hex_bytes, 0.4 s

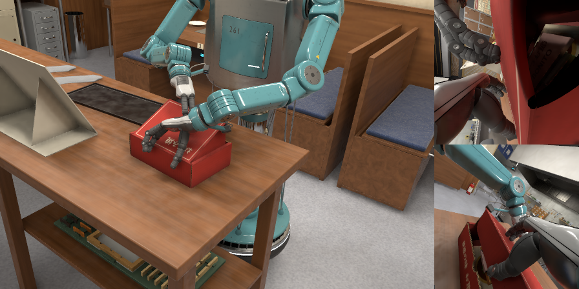R -47 515 1056, 15 94 -29, 7 -31 -95, 77, tips 19 3 125, 21 95 125, 4 94 126. L -116 561 932, -41 84 -36, 81 14 -57, 81, tips 10 2 124, 21 -94 125, 4 -94 125. Base. Camera 630, 3 48 87, 100 -6 0

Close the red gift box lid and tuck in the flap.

88D73D8409BF7897322F67DD7AE8048018197FF7FF8237FF8008008008008008002D282C7FA804800800800800800800800800800
